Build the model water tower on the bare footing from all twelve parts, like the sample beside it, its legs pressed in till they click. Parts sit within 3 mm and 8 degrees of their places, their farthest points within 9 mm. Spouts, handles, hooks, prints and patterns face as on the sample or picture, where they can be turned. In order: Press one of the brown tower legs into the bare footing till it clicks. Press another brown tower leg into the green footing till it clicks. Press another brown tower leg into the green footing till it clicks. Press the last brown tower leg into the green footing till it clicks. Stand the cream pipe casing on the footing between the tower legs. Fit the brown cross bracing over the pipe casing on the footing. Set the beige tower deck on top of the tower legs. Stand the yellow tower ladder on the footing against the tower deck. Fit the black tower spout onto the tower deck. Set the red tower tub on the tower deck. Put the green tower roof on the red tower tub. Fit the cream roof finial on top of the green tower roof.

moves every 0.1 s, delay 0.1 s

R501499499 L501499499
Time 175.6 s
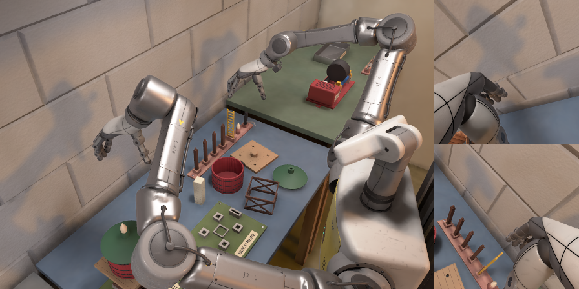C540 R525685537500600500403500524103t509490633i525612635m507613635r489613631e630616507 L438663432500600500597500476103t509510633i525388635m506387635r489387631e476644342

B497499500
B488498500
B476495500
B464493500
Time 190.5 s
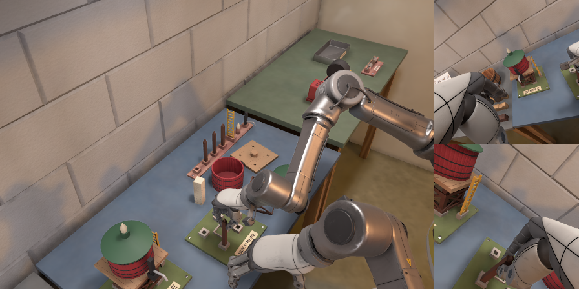C540 R503716415496600500418497557000t517540633i517561634m507549568r489547560e583638466 L523663343500600500597500476103t509510633i525388635m506387635r489387631e580651263

R501505501t502533484
R501505500t502533484
R502505500t502533484
R502505501t502533484
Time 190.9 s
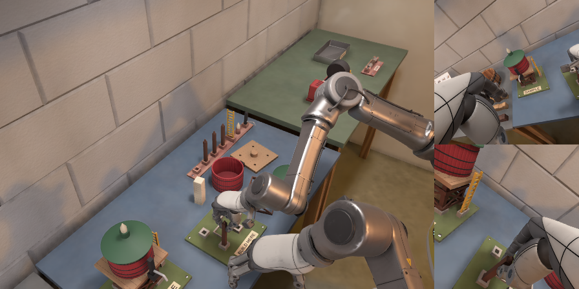C540 R503719415496600500418497557000t517540633i517561634m507549568r489547560e582640466 L523663343500600500597500476103t509510633i525388635m506387635r489387631e580651263

R501505501t502533484
R501506500t502533484
R502508500t502533484
R502509500t502533484
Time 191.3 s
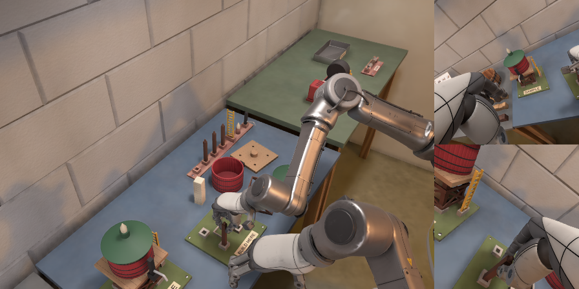C540 R503720416496600500418496557000t517540633i517561634m507549568r489547560e582641467 L523663343500600500597500476103t509510633i525388635m506387635r489387631e580651263

Rt502532484
Rt502532484
Rt504533483i507468482
Rt504533483
R501507500t502521492i504480491
R501502500t500503499i500496499
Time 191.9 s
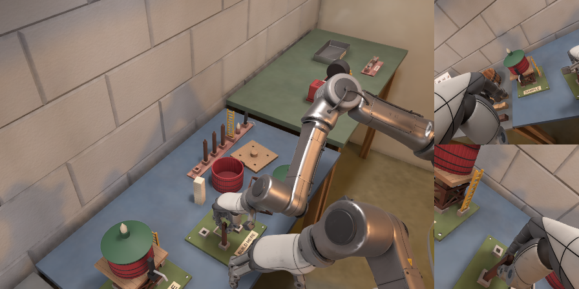C540 R503720416495600500418496557000t517541633i518561634m507549568r489547560e582641467 L523663343500600500597500476103t509510633i525388635m506387635r489387631e580651263

R502499500t500499500i499500500
Rt500499500i498500500
Ri499500500
R502499500t500499500i500500499
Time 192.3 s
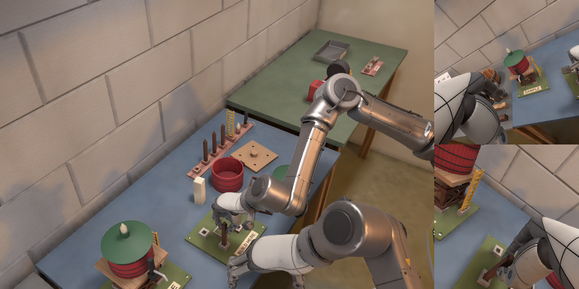C540 R503720415496600500418497557001t517538633i518563635m507549568r489547560e582641467 L523663343500600500597500476103t509510633i525388635m506387635r489387631e580651263

Rt499496499i499503499
Rt498490500i499509499m500500502r500498504
Ri499512500m500499508r500497507
Rt499493501i499508501m500499506r500497507
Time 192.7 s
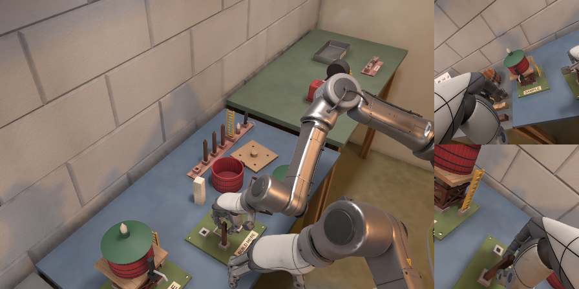C540 R503720415496600500418497557010t516532633i517569634m507549569r489545562e582641467 L523663343500600500597500476103t509510633i525388635m506387635r489387631e580651263

R501490501i500502501m500499508r500499506
R501478501t500499501m500500506r500500504
R500467508m500500505r500500503e508482501
R498462519e511481508
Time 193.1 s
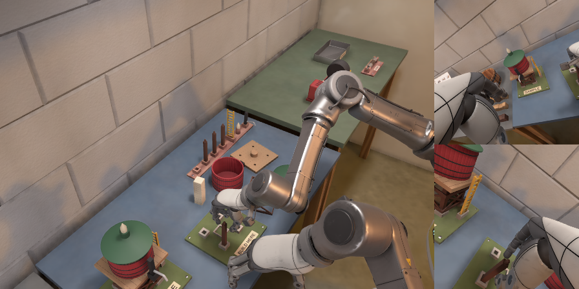C540 R503714415496600500418497557017t515528634i516575635m507547578r489544570e583639467 L523663343500600500597500476103t509510633i525388635m506387635r489387631e580651263

R495470535m500500501
R493487549500501499500
R491498557
R490500558500500499500e510506530
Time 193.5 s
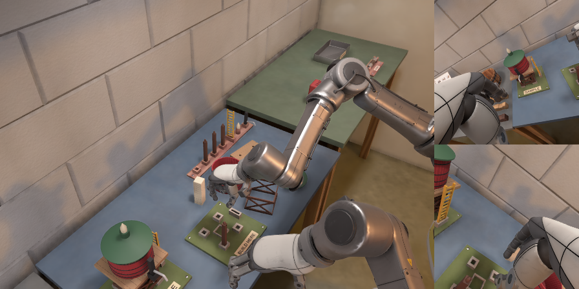C540 R501705431497600500418497557016t515528634i517574635m507547580r489543571e588634475 L523663343500600500597500476103t509510633i525388635m506387635r489387631e580651263

R491499557e510506528
R492498557e510507526
R492500558500500500500e509509525
R491500558
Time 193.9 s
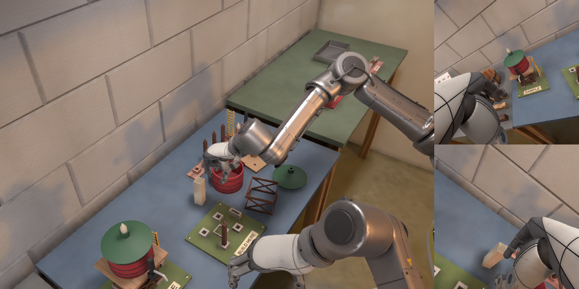C540 R496705455498600500418498557016t515528634i517574635m507547580r489543571e593636488 L523663343500600500597500476103t509510633i525388635m506387635r489387631e580651263

R491499557500500500500
R492499557
R492499557500501499500e505511514
R491500557e503511510
